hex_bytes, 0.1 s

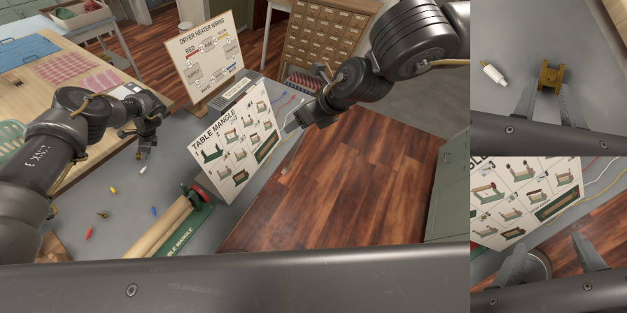R 182 385 372, -23 91 36, 85 0 53, 64. L -412 670 468, -42 90 -8, -18 0 98, 30. Base. Camera 693, 0 83 56, 100 0 0

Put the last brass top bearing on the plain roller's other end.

8008008008008008006B68287EA7577E37E3853FFF800800800
